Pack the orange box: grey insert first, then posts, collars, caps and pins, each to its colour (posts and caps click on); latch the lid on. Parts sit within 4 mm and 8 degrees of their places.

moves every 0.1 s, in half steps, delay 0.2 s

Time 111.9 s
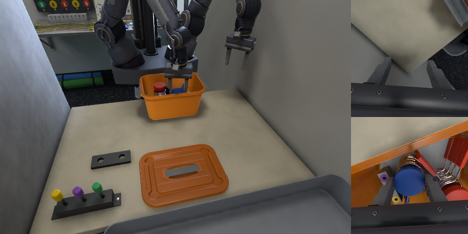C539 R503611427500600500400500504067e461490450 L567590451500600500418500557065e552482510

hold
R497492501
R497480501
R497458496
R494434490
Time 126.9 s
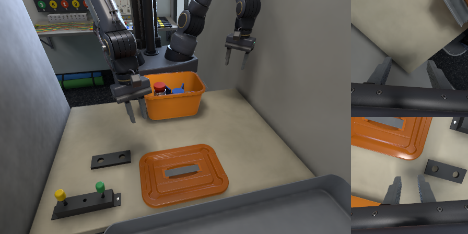C539 R466600362512598481414501449030e426494425 L566590451500600500418500557065e552482510

R416512400500532500500
R414514399500534500500
R415514397499534502500
R417512398499532502500
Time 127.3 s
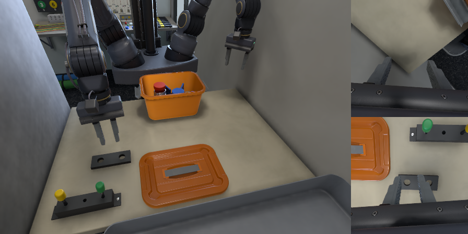C539 R448603340507598480404500472030e424505415 L566590451500600500418500557065e552482510

R415512397500532500500
R423512408498530499500
R433510419498526499500
R456506444499518502500
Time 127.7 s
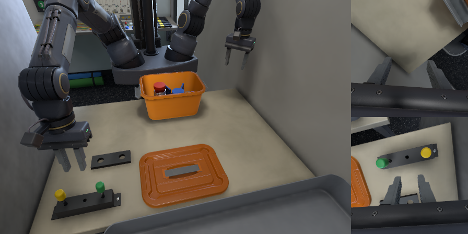C539 R430607318501598480400500495030e422522404 L566590451500600500418500557065e552482511

R472504466499510502500
R489500486497504501500
R496498496498502499500
hold
